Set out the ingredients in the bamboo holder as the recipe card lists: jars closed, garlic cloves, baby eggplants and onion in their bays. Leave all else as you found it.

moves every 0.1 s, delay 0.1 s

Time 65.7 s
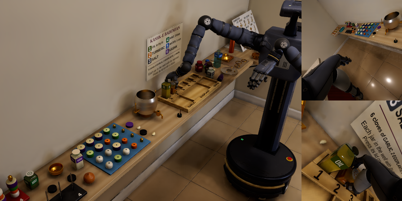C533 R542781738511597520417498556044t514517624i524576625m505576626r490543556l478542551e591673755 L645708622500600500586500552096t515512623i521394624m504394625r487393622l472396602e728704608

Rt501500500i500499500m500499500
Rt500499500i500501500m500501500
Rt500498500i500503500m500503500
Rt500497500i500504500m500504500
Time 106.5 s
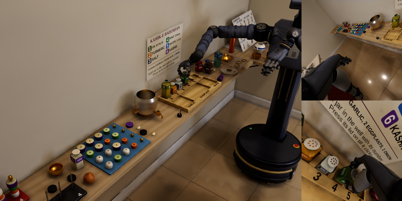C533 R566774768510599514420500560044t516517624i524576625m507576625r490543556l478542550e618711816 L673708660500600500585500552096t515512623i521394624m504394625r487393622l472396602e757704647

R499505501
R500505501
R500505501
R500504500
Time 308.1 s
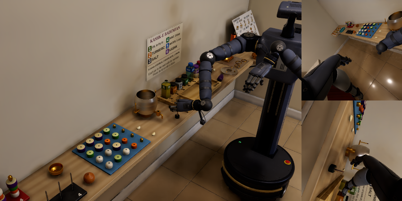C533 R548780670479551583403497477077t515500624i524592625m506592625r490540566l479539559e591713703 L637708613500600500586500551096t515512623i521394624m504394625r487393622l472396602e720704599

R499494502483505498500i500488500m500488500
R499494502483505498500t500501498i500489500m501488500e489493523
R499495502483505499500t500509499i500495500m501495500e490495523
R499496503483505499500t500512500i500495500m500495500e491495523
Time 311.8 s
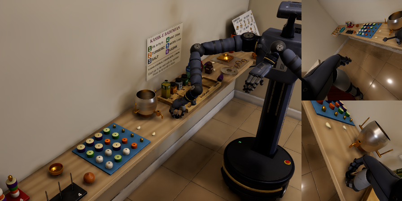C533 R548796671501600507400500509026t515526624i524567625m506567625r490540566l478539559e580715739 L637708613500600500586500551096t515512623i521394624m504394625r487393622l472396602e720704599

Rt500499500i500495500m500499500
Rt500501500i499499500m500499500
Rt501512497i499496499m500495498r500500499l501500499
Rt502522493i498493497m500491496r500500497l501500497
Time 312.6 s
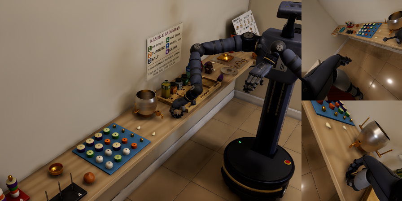C533 R548796671501600507400500509021t515529624i523564625m506565625r490540562l479539556e580715740 L637708613500600500586500551096t515512623i521394624m504394625r487393622l472396602e720704599

Rr500500497l500500498
R500498500
R500490501r500501497l500501498
R499481504
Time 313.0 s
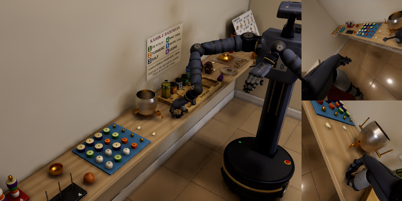C533 R548796671501600507400500509021t515528624i523564625m506565625r490540559l479539554e580715740 L637708613500600500586500551096t515512623i521394624m504394625r487393622l472396602e720704599

R496473512
R493469522r499501498l500501499
R491467530
R489467536501500500500
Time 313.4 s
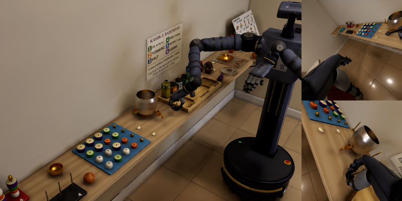C533 R545784678501600507400500509021t515528624i523564625m506565625r490541557l478541552e579710747 L637708613500600500586500551096t515512623i521394624m504394625r487393622l472396602e720704599

R488468538t501524492r500502499l500501499
R488468537
R488467537
R489467537
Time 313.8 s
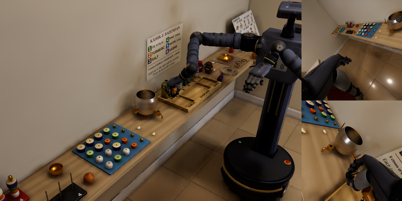C533 R540769694500600507400500509021t514528624i523563625m506565625r490543556l478542551e582704764 L637708613500600500586500551096t515512623i521394624m504394625r487393622l472396602e720704599

R488470538
R487473539
R488482538
R490491534
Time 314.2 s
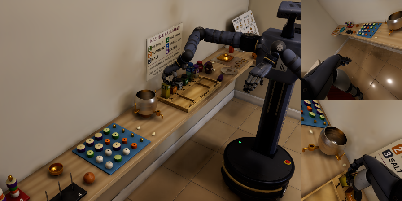C533 R534756711501600507400500509021t514528624i523563625m506565625r490543556l478542551e587701780 L637708613500600500586500551096t515512623i521394624m504394625r487393622l472396602e720704599

R493498524
R495501513
R497502507
R499502504
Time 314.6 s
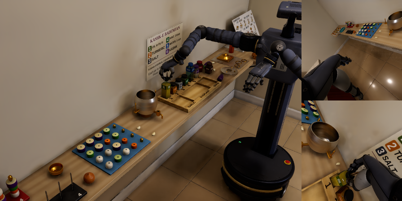C533 R531756721501600507400500509021t514528624i523563625m506565625r490543556l478542551e591701788 L637708613500600500586500551096t515512623i521394624m504394625r487393622l472396602e720704599

R500501502
R500500501
R500500501
hold
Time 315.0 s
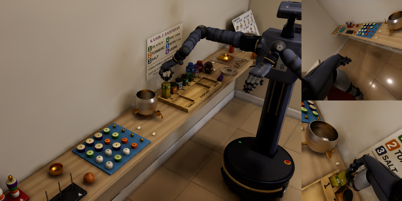C533 R531756722501600507400500509021t514528624i523563625m506565625r490543556l478542551e592701789 L637708613500600500586500551096t515512623i521394624m504394625r487393622l472396602e720704599

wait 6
R500500500
R500502501499500500500
R500504502
R500505503
R500505502
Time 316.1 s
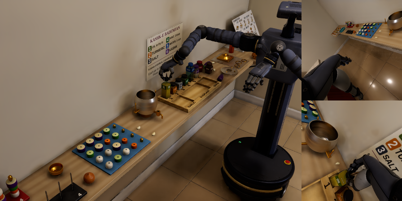C533 R531757722501600507400500509021t514528624i523563625m506565625r490543556l478542551e592701789 L637708613500600500586500551096t515512623i521394624m504394625r487393622l472396602e720704599

R500505500
R500505500
R500505500
R500506500499500501500
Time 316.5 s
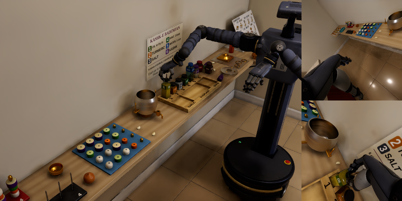C533 R531759723501600507400500509021t514528624i523563625m506565625r490543556l478542551e592702789 L637708613500600500586500551096t515512623i521394624m504394625r487393622l472396602e720704599

R500505500
R500503500500500500500
hold
hold
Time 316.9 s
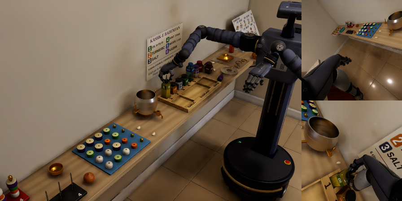C533 R531761723500600506400499509021t514528624i523563625m506565625r490543556l478542551e592702789 L637708613500600500586500551096t515512623i521394624m504394625r487393622l472396602e720704599

hold
hold
hold
R500500500t503523492m500488495
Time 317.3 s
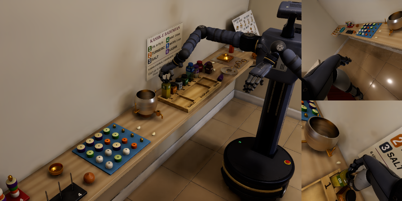C533 R531761723500600506400500509021t514528624i523563625m506565625r490543556l478542551e592702789 L637708613500600500586500551096t515512623i521394624m504394625r487393622l472396602e720704599

Rt502511497i500495499m500494498
Rt500499500i500501500m499500500
Rt500499500i500502500m500502500
Rt500498500i499503500m500503500
Rt500497500i500504500m500504500
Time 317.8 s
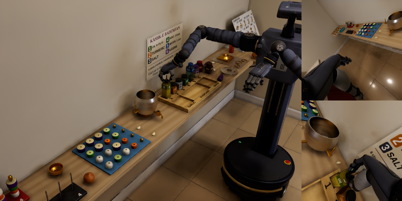C533 R531761723500600506400500509024t514526624i523564625m505566625r490543556l478542551e592702789 L637708613500600500586500551096t515512623i521394624m504394625r487393622l472396602e720704599

Rt500495500i500506500m500505500r500499502l500499502
Rt501496500r500499504l501498503
Rt501498500m501502500r500497505l501498506
Rt501500500m501501500r500499506l500500504
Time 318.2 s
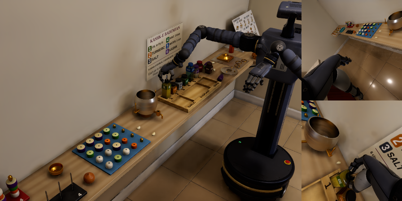C533 R531761723500600506400500509034t514521624i523570625m505571625r490542558l478541553e592702789 L637708613500600500586500551096t515512623i521394624m504394625r487393622l472396602e720704599

Rr500500504l500500503
R501494501r500501503l500500502
R501484501r500500502
R501484501r500500502l500500501
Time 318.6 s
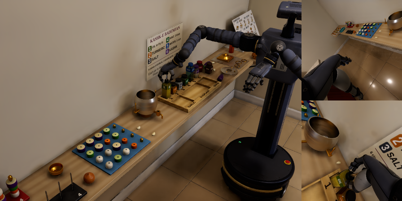C533 R531761723500600506400500509035t515521624i523571625m506572625r490541564l478540557e593702790 L637708613500600500586500551096t515512623i521394624m504394625r487393622l472396602e720704599

Rl500500501
Rr500499501
R500500500
Rm500499500l501499501
R501499500t501505500i500498500m500498500
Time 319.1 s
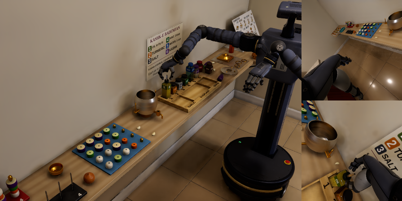C533 R531757723500600506400500509035t515521624i523571625m506572625r490540566l478540559e593701790 L637708613500600500586500551096t515512623i521394624m504394625r487393622l472396602e720704599

R502499499t502517496i500492498m500492497r500501498l501500499
R502500499t500507500i500493500m500492500r500501500l501500500
Rt499508501i500490501m500489501r500500501l500500501
Rt500509498i499496499m500496499r499500500l500500499
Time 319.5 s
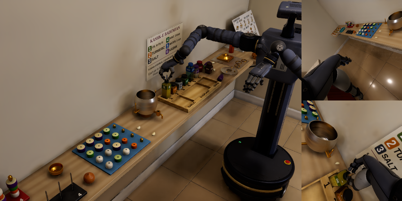C533 R532756723500600506400500509017t516532623i523564625m506564625r490541565l479539559e593701790 L637708613500600500586500551096t515512623i521394624m504394625r487393622l472396602e720704599

Rt500499501i500499500m500498500r500500501l499500500
Rt500502499i500497499m500497499r499500500l500499500
Rt502517493i499488497m499489496r500500498l500500499
Rt500501501i501499501m500498501r501500500l501500500
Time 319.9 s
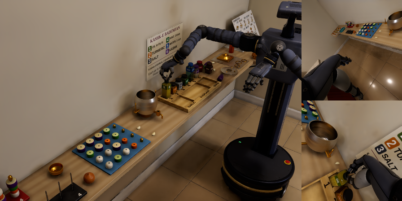C533 R532757723500600506400500509009t515536623i523560625m506559624r490540566l478539559e593701790 L637708613500600500586500551096t515512623i521394624m504394625r487393622l472396602e720704599

Rt500506498i500499499m500497499r501500500
Rt501518492i499493497m500490495r500501498l500501498
Rt502522490i498490496m499489494r499500497l501500497
R500502500t500511495i499496498m499493496l501500497
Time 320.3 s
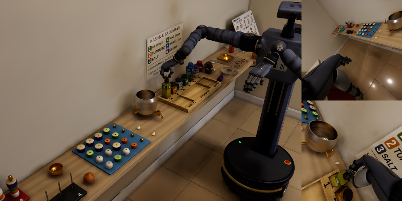C533 R532756723500600506400500509000t517542621i523555623m506556624r490541564l479540558e593701790 L637708613500600500586500551096t515512623i521394624m504394625r487393622l472396602e720704599

R500504500t500511496i499496499m500493497r500500497l501501498
R500506500t499509497l500500498
R500508500t500511496r500500497l500500498
R500510500r500500497l500500498
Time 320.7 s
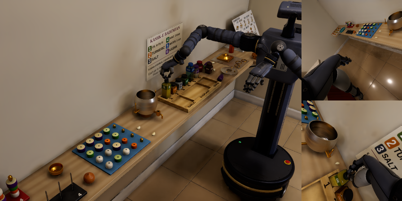C533 R532757723499600506400499509000t518543622i523555624m506556623r490541561l479540555e593701790 L637708613500600500586500551096t515512623i521394624m504394625r487393622l472396602e720704599

R500512500t499509496i499497499m500495498l500501498
R499514500t498506498i499498500m500496499r500501497l500501498
R499516501t498505499i500499500m500497500
R499517501t498505498l500501499
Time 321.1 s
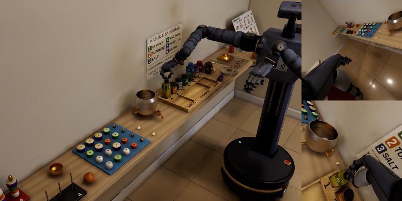C533 R532758723499600505400498509000t519542622i523555624m506556623r490541558l478541552e593701790 L638708613500600500586500551096t515512623i521394624m504394625r487393622l472396602e720704599

R499518501r500501499l500501499
R499520501t498504499i499500500m500498500
R498503500t498506498i499499499m500497499r499502499
R497503500501500498500
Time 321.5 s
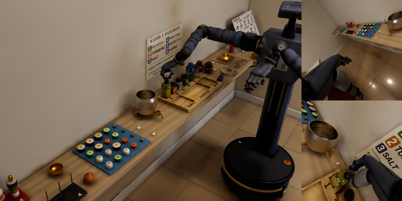C533 R532758723498600505400498509000t518541622i523555624m505555624r490542556l478542551e593701790 L638708614500600500586500551096t515512623i521394624m504394625r487393622l472396602e720704599

R496504499t498507498i500497499m500496498
hold
hold
hold
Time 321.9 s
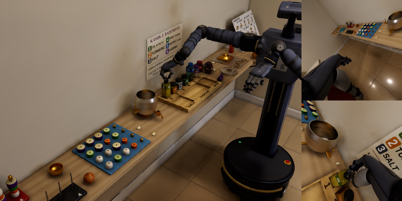C533 R532758722499600506400498509000t518542622i524555624m505556624r490543556l478542551e593702790 L637708613500600500586500551096t515512623i521394624m504394625r487393622l472396602e720704599

Rt498505498i499499500m501497499
R499501500t498504499
hold
R499502500500500500500m500496499
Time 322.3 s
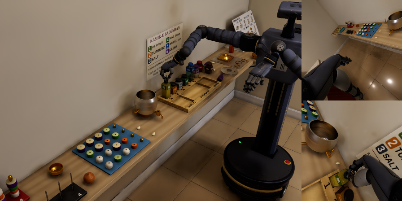C533 R531758722499600506400499509000t519542622i523556624m506556624r490543556l478542551e593701790 L637708613500600500586500551096t515512623i521394624m504394625r487393622l472396602e720704599

hold
Rm500497499
Rt497498500i500502500m500501500r500498502l500499501
Rt497491501i500507501m500507501r500499505l501498506
Rt497487502i500509501m501510501r500498509l501498505
Rt497488501i500508501m501510501
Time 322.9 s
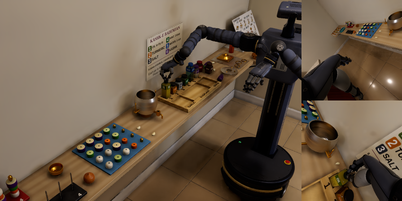C533 R531758722499600506400498509004t517539623i523558624m506557624r490541558l478541553e593701790 L637708613500600500586500551096t515512623i521394624m504394625r487393622l472396602e720704599

Rt498491501m500504500l500500502
Rt499496500m500501500r500500502
Rt500500501l500500502
R501497500t501502500
